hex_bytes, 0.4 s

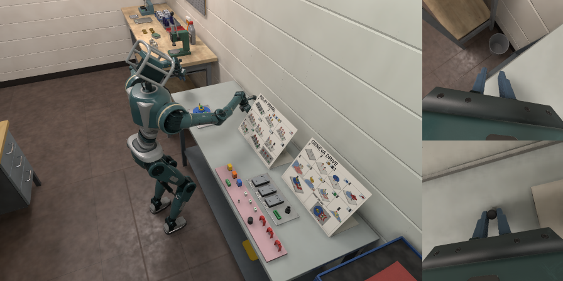R 281 1244 1699, 43 89 17, 36 0 -93, 19. L -247 1167 2094, 18 91 38, 89 1 -45, 26. Base. Camera 1270, -1 66 75, 100 1 0

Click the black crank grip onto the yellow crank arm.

8227FD7BC800800800FFF800800800800800800C3D800800800
